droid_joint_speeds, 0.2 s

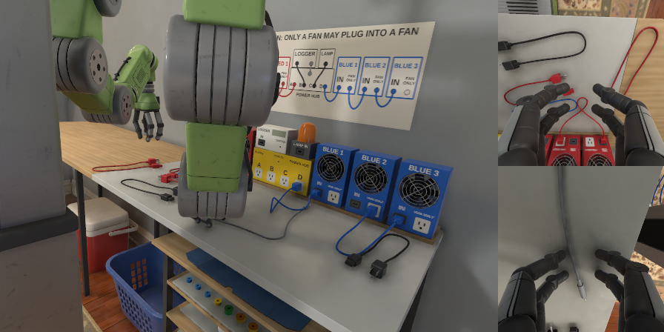R joints -47 -19 38 90 128 138 -14, 309 46 15, 0 0 -100, -99 -14 0, 41, tips 19 -28 146, 18 29 146, -18 30 146, -18 -28 146. L joints 44 -22 73 70 113 160 -23, 370 454 155, 9 0 -100, 0 100 0, 34, tips 18 25 147, 18 -25 147, -18 -25 147, -18 25 147. Torso joints 743. Base. Camera -169 -461 344, 75 62 -26, 65 -75 9

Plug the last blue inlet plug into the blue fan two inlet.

[0.02, -0.02, 0.09, -0.01, -0.08, 0.11, -0.09, 0.69, 0.000, 0.000, 0.000, 0.000, 0.000, 0.000, 0.000, 0.000, 0.000, 0.000, 0.000, 0.000, 0.00, 0.00, 0.00, 0.00, 0.00, 0.00, 0.00, 0.73, 0.000, 0.000, 0.000, 0.000, 0.000, 0.000, 0.000, 0.000, 0.000, 0.000, 0.000, 0.000, 0.000, 0.000, 0.000, 0.00]
